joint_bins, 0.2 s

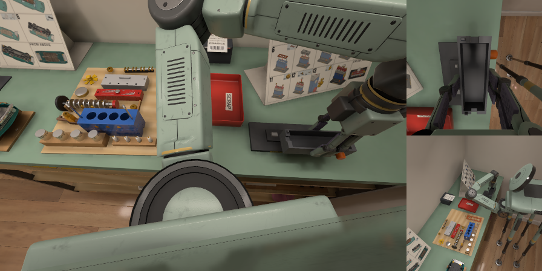R joints -2 111 68 125 60 94 -27, 358 -320 98, 0 0 -100, -98 19 0, 53. Torso joints 557. Base. Head -8 61. Camera 220 -10 449, 48 -7 -88, -15 -99 0

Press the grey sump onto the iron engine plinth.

129 128 130 129 129 126 126 93 128 128 128 128 128 128
